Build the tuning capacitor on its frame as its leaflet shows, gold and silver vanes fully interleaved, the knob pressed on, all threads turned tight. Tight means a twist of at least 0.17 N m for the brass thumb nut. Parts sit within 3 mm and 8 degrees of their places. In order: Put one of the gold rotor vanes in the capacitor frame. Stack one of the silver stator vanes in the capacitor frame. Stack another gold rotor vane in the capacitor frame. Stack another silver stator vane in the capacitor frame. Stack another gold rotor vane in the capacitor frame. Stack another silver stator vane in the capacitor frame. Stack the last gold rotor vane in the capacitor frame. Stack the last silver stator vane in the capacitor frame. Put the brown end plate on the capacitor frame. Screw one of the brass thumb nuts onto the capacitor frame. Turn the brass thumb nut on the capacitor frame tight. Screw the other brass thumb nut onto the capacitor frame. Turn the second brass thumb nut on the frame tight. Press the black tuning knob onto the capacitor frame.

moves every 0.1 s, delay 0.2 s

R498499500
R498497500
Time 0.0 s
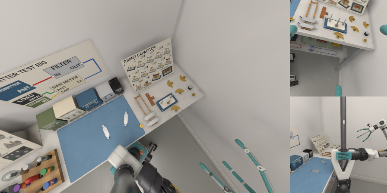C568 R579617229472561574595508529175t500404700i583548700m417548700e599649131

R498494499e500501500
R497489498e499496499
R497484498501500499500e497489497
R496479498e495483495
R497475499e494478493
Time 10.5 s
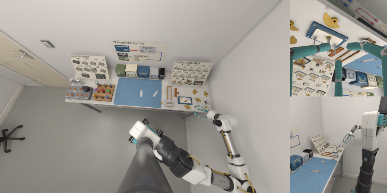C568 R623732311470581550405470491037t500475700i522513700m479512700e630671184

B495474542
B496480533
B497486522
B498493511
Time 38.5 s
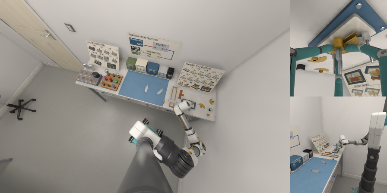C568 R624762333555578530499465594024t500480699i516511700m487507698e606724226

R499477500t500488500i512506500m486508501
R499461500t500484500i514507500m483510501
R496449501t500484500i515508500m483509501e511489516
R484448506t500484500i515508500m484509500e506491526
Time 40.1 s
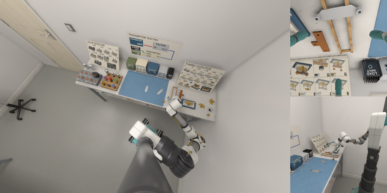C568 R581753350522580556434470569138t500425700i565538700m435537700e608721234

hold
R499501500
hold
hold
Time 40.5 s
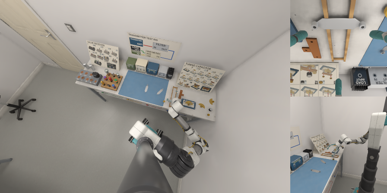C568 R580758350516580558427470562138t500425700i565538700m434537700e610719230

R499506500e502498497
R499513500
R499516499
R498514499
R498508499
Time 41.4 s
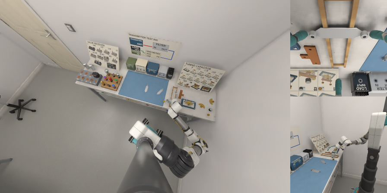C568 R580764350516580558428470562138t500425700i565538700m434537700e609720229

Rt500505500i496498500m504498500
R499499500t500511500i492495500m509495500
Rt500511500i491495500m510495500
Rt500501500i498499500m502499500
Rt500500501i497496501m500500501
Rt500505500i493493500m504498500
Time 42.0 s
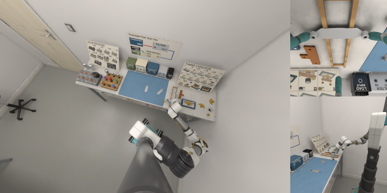C568 R580764350516580558428470562123t500432699i560537700m444533700e609720229

R498493500t500507500i494494500m505497500
R498483500
R499468500i495493501
R499453500
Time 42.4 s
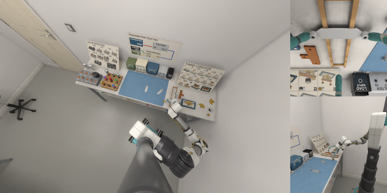C568 R580763350516580558428470562120t500432699i560536699m447531700e610720229

R508448499
R523453498
R542469495
R556484494
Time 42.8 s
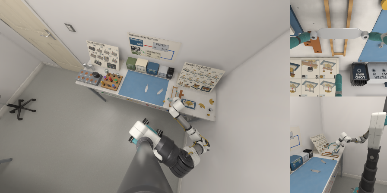C568 R582748350516580558428470562120t500432699i560536699m447531700e614715232

R565494493
R568499493
R566501494
R563501494
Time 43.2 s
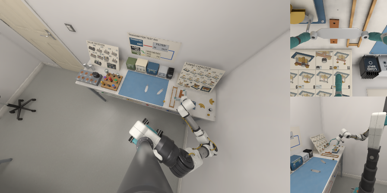C568 R603742348516580558428470562120t500432699i560536699m447531700e623706223

R551504495
R534508496
R517509498
hold
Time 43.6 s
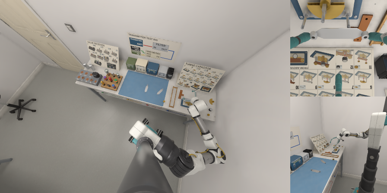C568 R624744346516580558428470562120t500432699i560536699m447531700e626700215

R500501500
hold
hold
R499501500498501500500
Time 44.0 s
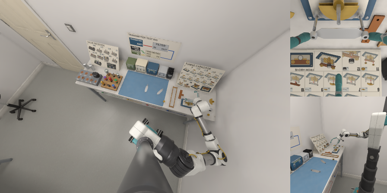C568 R627746346516580558428470562120t500432699i560536699m447531700e626700215

R500502501497501500500
R500504501
R499506500
R498509499
R498511500
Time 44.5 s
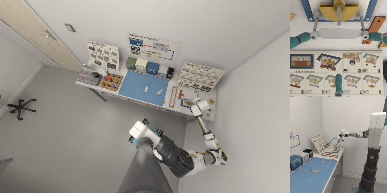C568 R627747346517582556428471563120t500432699i560536699m447531700e626701216

R499513500
R499515500
R499516500
R498516500
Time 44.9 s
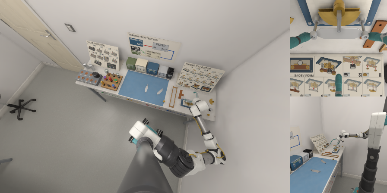C568 R627752346516582555428471563120t500432699i560536700m447531700e625703216

R498513500500500500500
R499509499
hold
R498501500
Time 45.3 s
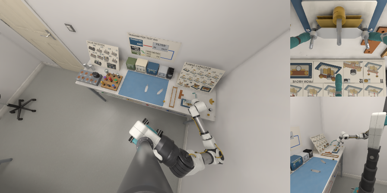C568 R627758346516582555428471563120t500432699i560536700m447531700e624705215

hold
hold
Rt500503500i497496500
R499500500t500501500i501500500
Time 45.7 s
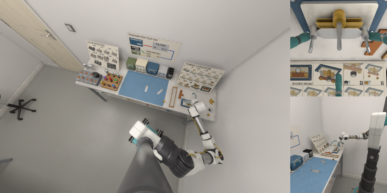C568 R627759346516582555428471563121t500432699i561537699m447531700e623705215

Rt500499500m499501500
R498499500t500498500i501500500m498501500
R498497500t500497500i502501500m497502500
R498494499t500497500i503501500m497502500
R499483498t500492500i507504500m489506500
R498471497t500492500i507503500m488507500
R497458494i504501500e513480496
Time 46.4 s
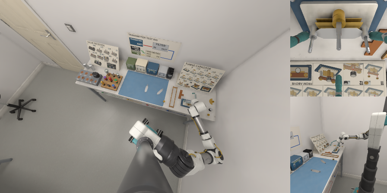C568 R627758346516582555428471563129t500428699i564538699m443533700e624704215

R496453492i500499500e514478495
R497465492
R497482495
R498494499
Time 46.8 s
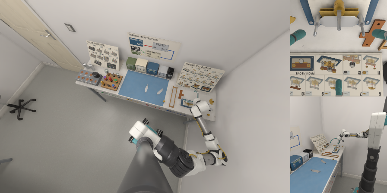C568 R627744344517581556428471563145t500421699i569540699m432539700e628698214

hold
hold
R508496496t500504500i498498500m501499499
R518493491t500509500i493496500m506497499
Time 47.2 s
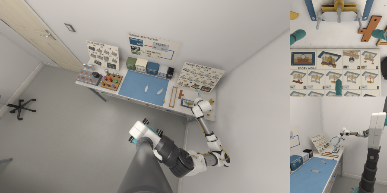C568 R626741343516582555428471563145t500421699i568540699m432539700e628697214

R531494486500502500500t500513500i489494500m509495500
R539497482501504500500t500513500i489494500m511494500
R544500481502508500500t500513500i489494500m511494500
R546501479502511499500t500513500i489494500m510494500
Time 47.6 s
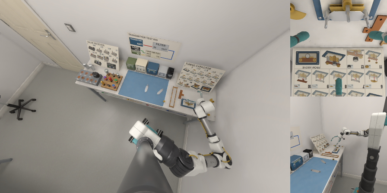C568 R634740340517582555429471564124t500433699i559534699m440535700e630693209

R545502480502512499500t500513500i489494500m510494500
R543507481503513498500t500512500i490494500m510494500
R535519484503513498500t500512500i490494500m510494500
R525532488503513498500t500512500i490494500m510494500
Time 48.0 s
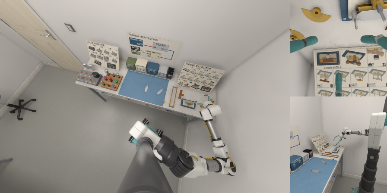C568 R652741333524580555438470572091t500451699i545526699m454527699e630691202

R513543493502513498500t500512500i490494500m510494500
R504547497502513498500t500512500i490494500m510494500
R498542500502511498500t500510500i490494500m510494500
R497532500502508498500t500505500i491495500m510494500
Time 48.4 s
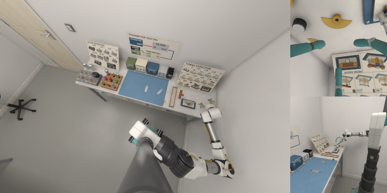C568 R661753329534578552450468580060t500467699i532519699m467519699e626698201

R498518500501505499500t500502500i496497500m504497500
Ri499499500m501500500
Rt500506499i494497499m505497499
Rt500501500i499500500m502499500
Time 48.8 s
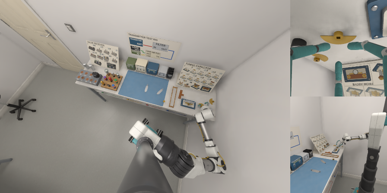C568 R661764329540577550457468584040t500474699i523513699m476513699e622704202

R498498500t500503499i496498499m505497499
Rt500497501i502501501m499501501
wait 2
R498497500
hold
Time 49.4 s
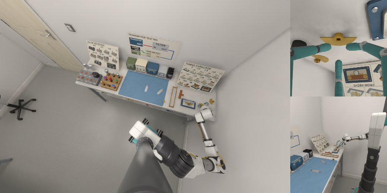C568 R661764329541577550457468584037t500475700i521513700m479513700e622704202

R499498500
hold
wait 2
R499505500
R499512500
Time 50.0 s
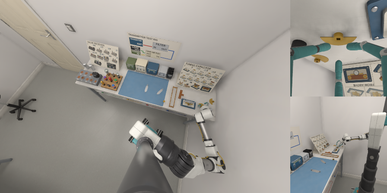C568 R661764329541577550457468584037t500475700i522513700m478513700e622704202

R498516500
R498514500501500499500
hold
R499503500
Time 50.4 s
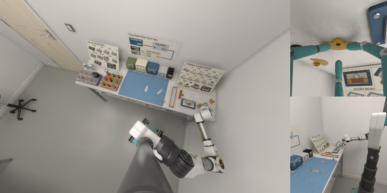C568 R661769329541576550457467584037t500475700i522513700m478513700e621706203

R499500500
hold
Rt500499500
Rt500503500i497498500m503498500
Rt500508500i492495500m508495500
Rt500501500i497498499m503498499
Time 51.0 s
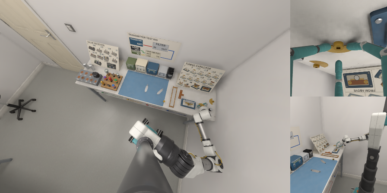C568 R662769329541576551457467584036t500476699i521512700m479512700e621707203

R499499500t500506498i492495497m508495497
Rt500508498i490494497m510494497
Rt500505499i494497499m505497499
Ri497496499
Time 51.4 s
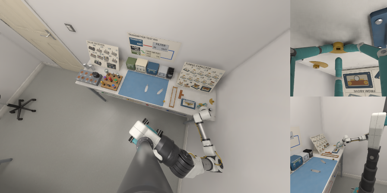C568 R662770329541576551457467584018t500482699i514509699m489506697e621707203

Ri498494499
R498497500
R498487500
R499473500
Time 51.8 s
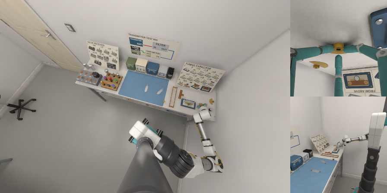C568 R662770329541576551457467584018t500482699i514509699m490506697e620707203

R499454500
R496442500
R482444502
R466454504499498500500e508487501
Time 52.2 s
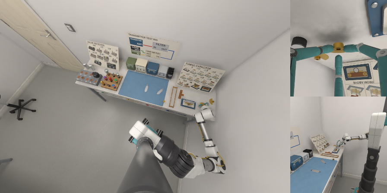C568 R661756329541576551457467584018t500482699i514509699m490506697e624702202

R448473506500491500500e503493498
R437489507501484499500e500497492
R432499506502479499500
R436501506502477499500
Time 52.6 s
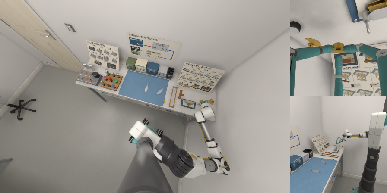C568 R646745331537575554449467580018t500482699i514509699m490506697e625699202

R449501505502478499500
R464500504502481500500
R479500502501488500500
hold
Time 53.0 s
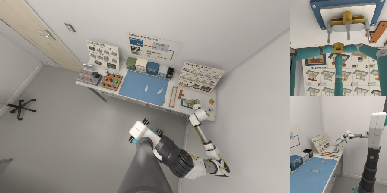C568 R626745334522573564430466563018t500482699i514509699m490506697e625699198

R497499500500498500500
hold
hold
hold
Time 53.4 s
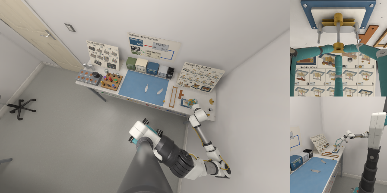C568 R623746334518573565427466559018t500482699i514509699m490506697e625698197

hold
R499501500501498501500
R499504499502497501500
R499507499501497501500
R498510499
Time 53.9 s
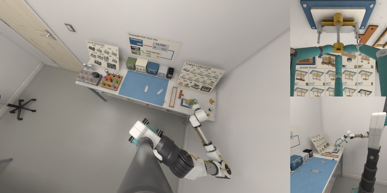C568 R623746334516573566426465557018t500482699i514509699m490506697e625697196

R498513500
R498516500
R499515500
R499514500
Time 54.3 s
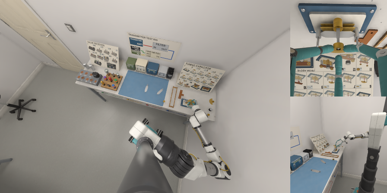C568 R623750334515573567425464556018t500482699i514509699m490506697e625698196

R498513500
R498514499
R498513499
R498510500
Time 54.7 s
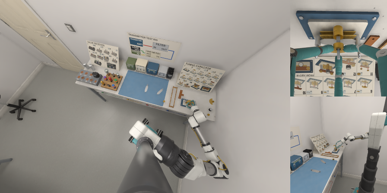C568 R623757334515573567425464556018t500482699i514509699m490506697e623701196

R499506500
hold
hold
hold
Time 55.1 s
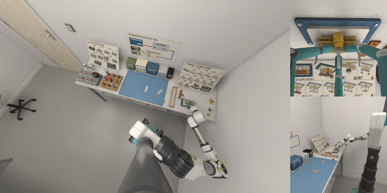C568 R623760334515573567425464556018t500482699i514509699m490506697e622702195

R498499500t500502500i497496498
Rt500501500i499499499
Rt500499500i501500500
Ri501501500m499501500
R499497500t500498500i502501500m498501500
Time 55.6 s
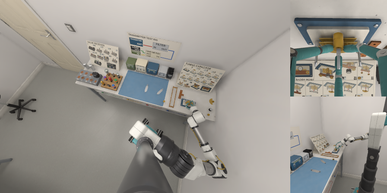C568 R623760334515573567425464556019t500481699i515510699m490506697e622702196

R499495500t500498500i503501500m497502500
R499487500t500494500i506503501m493504501
R498477500t500489500i510505500m487508501
R498460500t500485500i513507500m483510501
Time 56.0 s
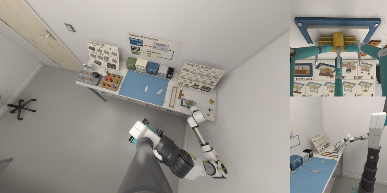C568 R623758334515573567425464556027t500478699i518511699m486508698e622702196

R495449501t500483500i515508500m482510501
R481453510t500483500i515508500m483509501
R463466520500498500500t500483500i515508500m484509500
R448482529500494500500t500483500i515509500m485509500
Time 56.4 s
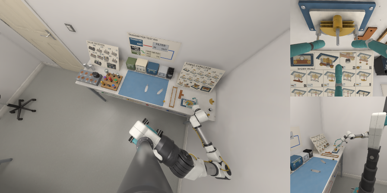C568 R622743335515573567425464556072t500456699i536521700m464520699e626697198

R443492532500490500500t500484500i515509500m485509500
R440497533499484500500t500484500i515509500m485509500
R440499533499480500500t500484500i515508500m485509500
R441503534499477500500t500491500
